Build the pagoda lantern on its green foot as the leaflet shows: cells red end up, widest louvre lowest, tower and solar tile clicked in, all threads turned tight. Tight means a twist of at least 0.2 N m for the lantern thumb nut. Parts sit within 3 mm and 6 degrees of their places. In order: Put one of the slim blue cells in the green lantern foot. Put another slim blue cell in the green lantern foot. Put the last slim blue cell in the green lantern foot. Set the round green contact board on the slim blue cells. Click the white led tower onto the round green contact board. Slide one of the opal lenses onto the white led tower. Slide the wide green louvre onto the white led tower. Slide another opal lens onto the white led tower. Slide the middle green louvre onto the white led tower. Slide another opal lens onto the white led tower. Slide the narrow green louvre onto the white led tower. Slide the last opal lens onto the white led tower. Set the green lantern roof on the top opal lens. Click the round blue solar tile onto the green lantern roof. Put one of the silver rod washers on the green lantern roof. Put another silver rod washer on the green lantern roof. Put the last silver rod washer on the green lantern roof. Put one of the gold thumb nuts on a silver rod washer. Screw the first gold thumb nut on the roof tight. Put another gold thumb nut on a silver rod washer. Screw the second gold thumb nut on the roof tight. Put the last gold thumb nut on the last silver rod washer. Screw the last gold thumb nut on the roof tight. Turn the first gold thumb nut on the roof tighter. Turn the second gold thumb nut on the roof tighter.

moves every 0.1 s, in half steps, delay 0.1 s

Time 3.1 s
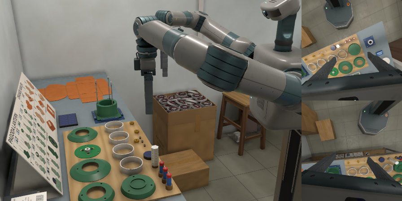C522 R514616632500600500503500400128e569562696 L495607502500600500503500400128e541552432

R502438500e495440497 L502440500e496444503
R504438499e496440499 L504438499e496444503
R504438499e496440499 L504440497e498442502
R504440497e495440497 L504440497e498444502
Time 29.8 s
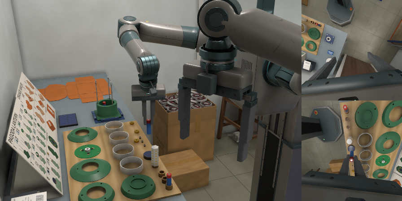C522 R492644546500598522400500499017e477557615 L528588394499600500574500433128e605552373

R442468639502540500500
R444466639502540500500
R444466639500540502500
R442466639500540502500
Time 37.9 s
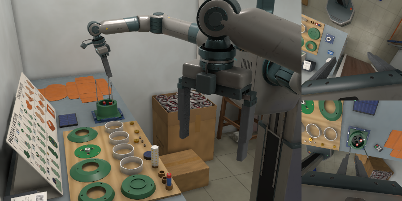C522 R443631657521597509463500593025e511563674 L528588394500600500574500433128e605552373

R563510368501478496500e490494491
R563518366499478496500e486494486
R563522366499478496500e478494479
R563528366499478496505e471496472
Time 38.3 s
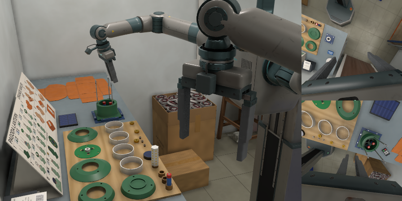C522 R451633639521597512454499589025e511562674 L528588394500600500574500433128e605552373

R563530366499478496500
R563532368499478496500
R563532368499478496500
R563530368499478496500
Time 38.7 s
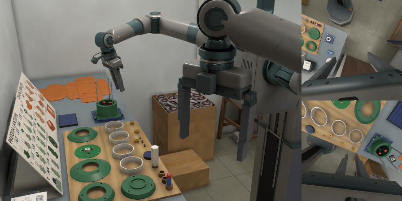C522 R460638618521597516443499582030e506561669 L528588394500600500574500433128e605552373

R563530368499478496500e440498429
R562530368500476498500e439494423
R562530368500476498500
R562530368500478498500
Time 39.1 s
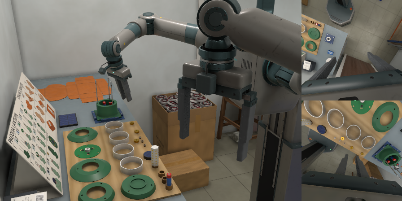C522 R470642597520596519433499574030e497561659 L528588394500600500574500433128e605552373

R562530368499478496500
R562530370499478496500
R562530370500478498500e439510378
R562530370500478498500e444510369
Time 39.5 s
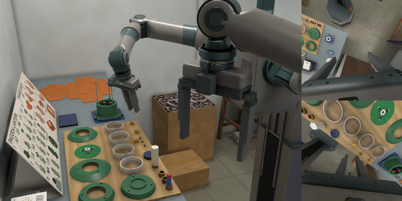C522 R480648573518596523423500564030e484562639 L528588394500600500574500433128e605552373

R560530371500478498500e449512362
R560530371500478498500e456516355
R560530371500478498500
R560530373502478498500
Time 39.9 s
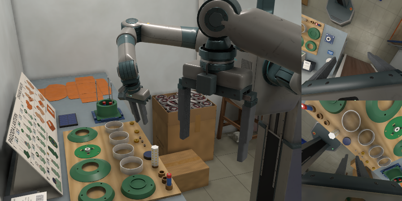C522 R488652555517595526417500555030e478563622 L528588394500600500574500433128e605552373

R560528371500478498500
R560528371500478500500
R560530371500476500500
R560532373502476500500
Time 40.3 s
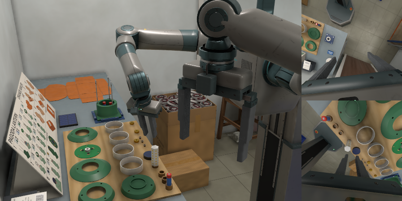C522 R498658531514595529410500543030e474569591 L528588393500600500574500433128e605552373

R560534373502478498500e517530345
R559538375500478498500e526534348
R557542377500478500500
R552544386500478500500
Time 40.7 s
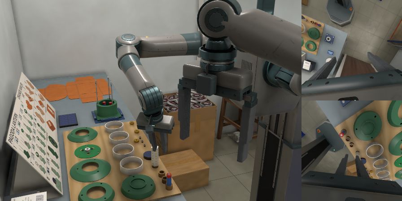C522 R506663513511594532405500533030e476572572 L528588393500600500574500433128e605552373

R546540407500482500500
R531530432500488500500
R518518463498492500500
hold
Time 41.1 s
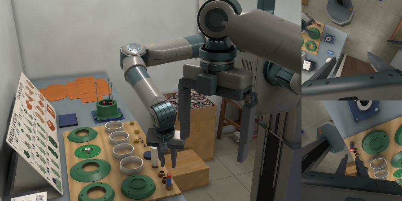C522 R513669498508594534403500524030e481578553 L528588393500600500574500433128e605552373

R504502497
hold
hold
hold
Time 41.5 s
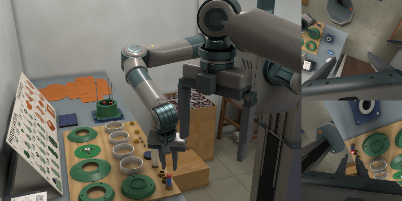C522 R513670496508594533402500522030e482579551 L528588394500600500574500433128e605552373

R502498502
hold
R501498504
R501498506
hold
